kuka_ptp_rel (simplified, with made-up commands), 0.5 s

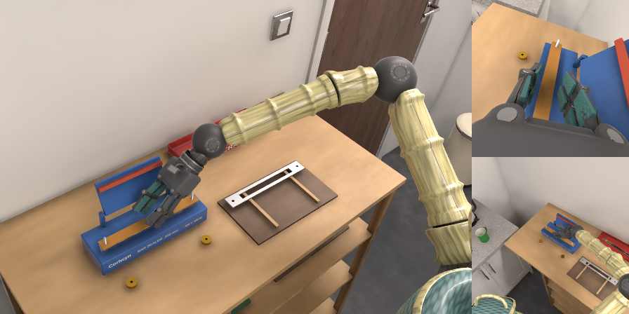R joints 129 30 53 100 -29 -28 141, 794 70 106, 23 71 -66, 95 -30 1, 42. Torso joints 462. Base. Camera 249 663 1054, 35 -64 -68, -83 -55 9

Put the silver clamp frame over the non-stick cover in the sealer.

PTP_REL {A1 4.12, A2 6.72, A3 0.01, A4 3.39, A5 -1.00, A6 -4.66, A7 0.27}
GRIP(51.8)
